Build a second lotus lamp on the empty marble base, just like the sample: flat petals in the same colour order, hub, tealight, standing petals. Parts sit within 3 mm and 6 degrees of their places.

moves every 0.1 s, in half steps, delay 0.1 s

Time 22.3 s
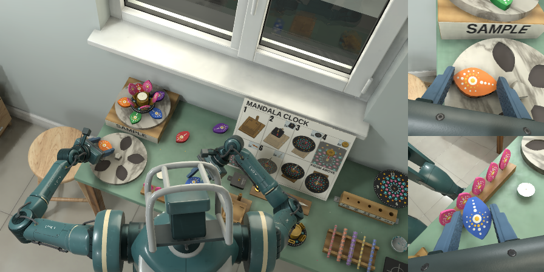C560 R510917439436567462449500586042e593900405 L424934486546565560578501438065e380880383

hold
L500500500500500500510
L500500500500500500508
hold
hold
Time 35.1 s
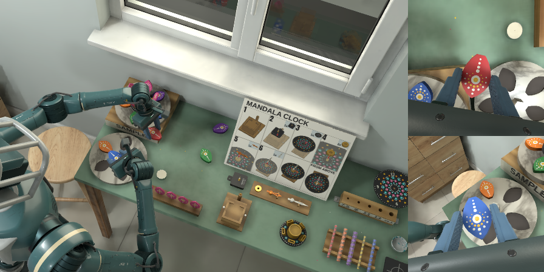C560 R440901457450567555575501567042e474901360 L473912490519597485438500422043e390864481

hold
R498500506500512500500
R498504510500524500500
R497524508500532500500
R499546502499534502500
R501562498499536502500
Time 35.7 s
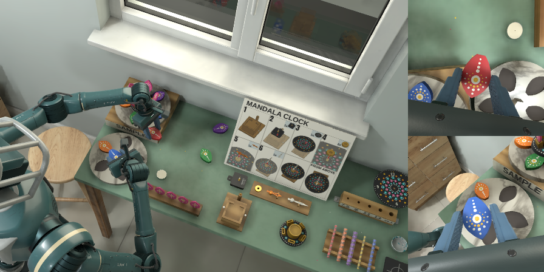C560 R440903459459567562583501555042e472903358 L473912490519597485438500422043e390864481

R504566498500536500500
R506572499500536500500
R504578501500532500500
R503576500500524500500
R501566498500512500500
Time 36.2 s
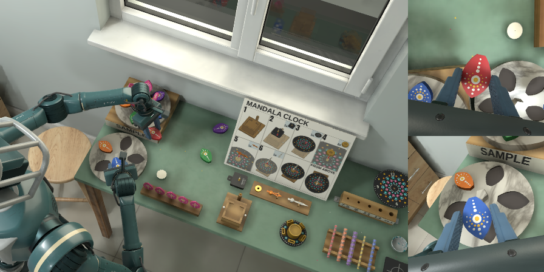C560 R441924458481567572597501525042e459913347 L473912490519597485438500422043e390864481

R501542498
hold
hold
hold
hold
hold
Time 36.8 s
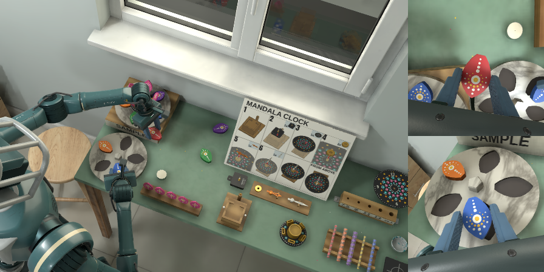C560 R441931458483567572598501522042e458914345 L473912490519597485438500422043e390864481

R502498501
hold
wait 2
R507506500501502498500
R513510502
R512510501500502497500
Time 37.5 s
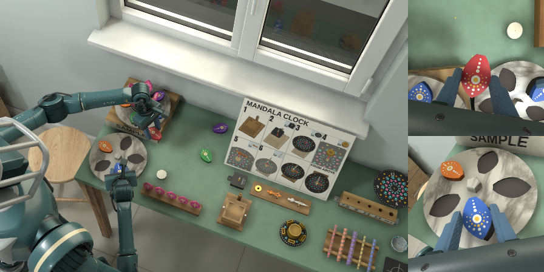C560 R443932458484567573598501521042e458914345 L473912490519597485438500422043e390864481

hold
hold
R500500500
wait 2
R500502500
R500504500
hold
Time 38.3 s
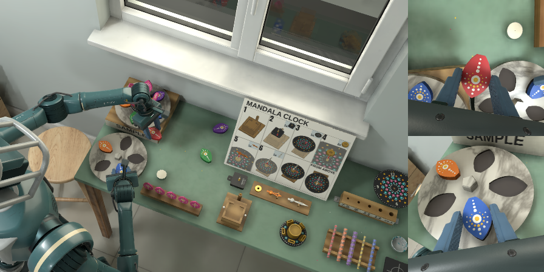C560 R443932458485567573598500521042e458914345 L473912490519597485438500422043e390864481

R500504500
R500506500
R500506500
R500506500
R500506500
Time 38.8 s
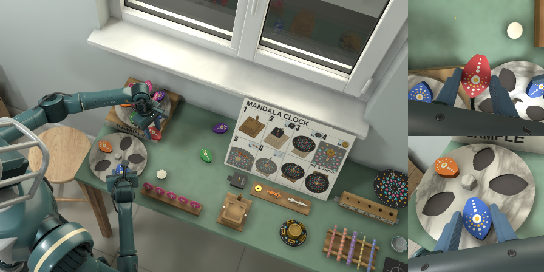C560 R443934459485567573598500521042e457914345 L473912490519597485438500422043e390864481

hold
R500502500
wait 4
R500502500
hold
hold
R498502499500500500513
hold
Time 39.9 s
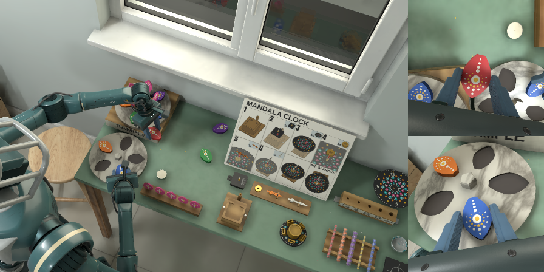C560 R443935458485567573598500521042e457914344 L473912490519597485438500422043e390864481

hold
hold
hold
hold
R508466499500502500500 L487508501500512500500
R518432495502506501500 L474514502500526500500
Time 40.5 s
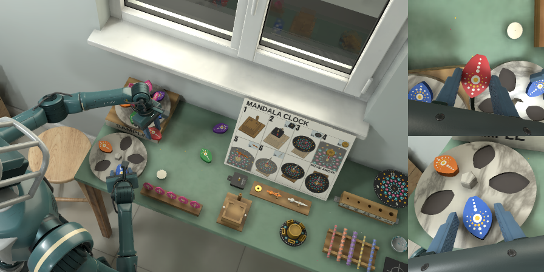C560 R444933458485567573598500520055e458914344 L472913490519597484436500423043e389864482

R540414489502514501500 L466516503500534500500
R559420478502522501500 L463512504500538500500
R579436467503526500500e518488481 L463506501499538502500
R590456458503526500500 L462502502499538502500
R596474453503526500500 L462500502499538502500
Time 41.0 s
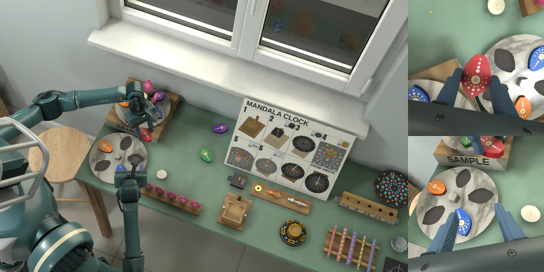C560 R457915453497565576600500504055e462911343 L464915490513597479416500445043e384866485

R600486448503526500500 L460500501498538499500
R598494447501526498500 L458500500500538500500
R598494444500528500500 L457502499499538502500
R599492442500530500500 L460504499499536502500
R597492441500530500500 L461506500499536502500
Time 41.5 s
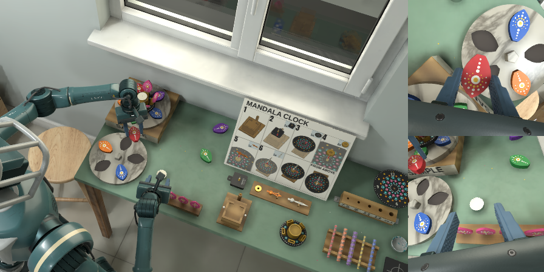C560 R484912439515564575598501480055e466906329 L453916491505597476403499477043e378867489

R584494446501526498500 L467510499500538500500
R568496455500522500500 L472514498500538500500
R539498471498514499500 L478520497499538502500
R515498489 L483524500499538502500
L484532501500536500500
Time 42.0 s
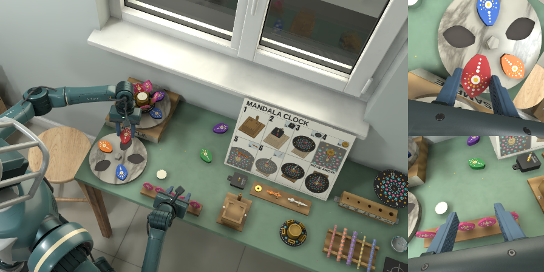C560 R501911427529564571592500462055e467902320 L445920490495597475401499515043e375869491

L486542500500534500500
R499500502 L488554499500526500500
L494558498500518500500
L498540499
hold
